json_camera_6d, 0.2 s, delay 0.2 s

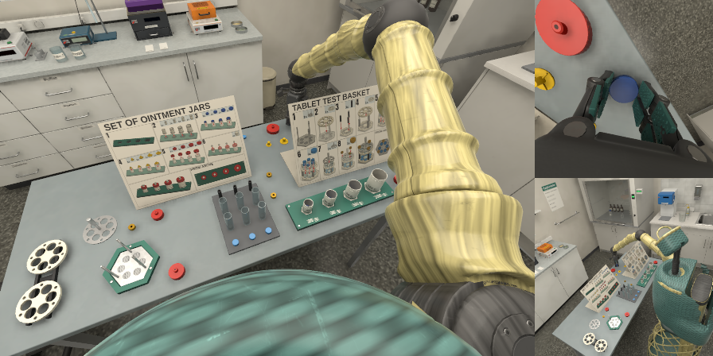R 124 -270 1107, 1 62 78, 53 -66 52, 44. Base. Head -20 51. Camera 1602, 0 -62 -78
{"arm": {"position": [0.124, -0.270, 1.107], "rotation": [-0.845, -0.414, 0.338, 0.534, -0.665, 0.522], "gripper": 0.044}, "base": [0.000, 0.000, 0.000], "head": [-0.343, 0.895]}

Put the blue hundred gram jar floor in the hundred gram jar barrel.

{"arm": {"position": [0.125, -0.272, 1.104], "rotation": [-0.845, -0.414, 0.339, 0.535, -0.664, 0.522], "gripper": 0.034}, "base": [0.000, 0.000, 0.000], "head": [-0.343, 0.895]}
